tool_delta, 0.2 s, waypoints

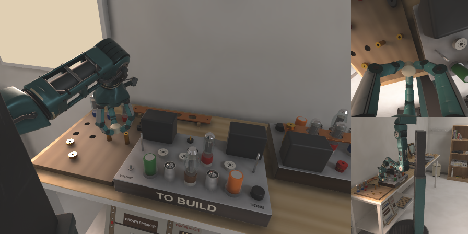R -171 365 526, 0 100 1, 45 1 -89, 24, tips 0 -22 151, 16 9 151, -18 10 151. Base. Camera 497, 1 52 85, 100 -2 0

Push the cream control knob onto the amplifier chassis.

R500524495499500519485t500515493i482488490m518488490 B500500500
